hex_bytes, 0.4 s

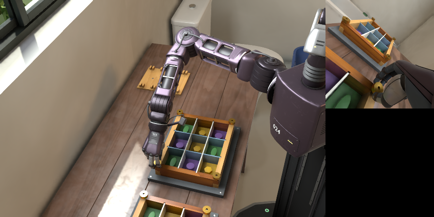R -85 999 832, 1 100 -1, -36 -1 -93, 16, tips 9 26 103, 21 52 105, 4 56 106, -9 36 47, -18 35 43. Base. Camera 1076, -5 67 74, 100 7 0

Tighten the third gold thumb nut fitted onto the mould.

8057FF8038157FF8CFFDF8128097FF800800800800800800800800800800800800800800800
